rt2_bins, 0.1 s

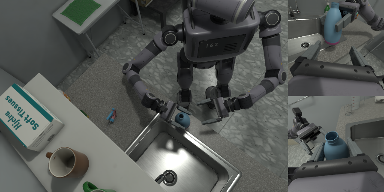R 500 -228 143, 49 81 -32, 83 -54 -10, 69. L 460 -140 109, 7 -95 -30, -100 -8 1, 94. Camera 793 -302 1126, -42 -11 -90, 6 99 -15

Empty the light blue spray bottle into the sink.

0 145 118 127 139 139 118 84 127 134 131 139 128 128 0
